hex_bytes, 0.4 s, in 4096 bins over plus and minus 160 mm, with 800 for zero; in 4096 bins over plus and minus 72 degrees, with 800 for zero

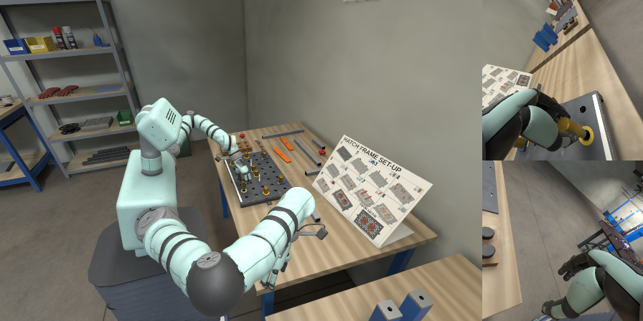R 62 592 346, 0 100 0, -64 0 -76, 45, tips 12 10 104, 18 68 105, 3 68 106. L -28 705 898, 0 100 0, -71 0 70, 17, tips 12 -25 104, 18 -55 105, 3 -54 105. Base. Camera 762, -3 54 84, 100 5 0

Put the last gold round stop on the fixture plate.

8008008008008008006EE80080080080080080080080080080180A831800800800F8F8188017F7800800800800800800800800800
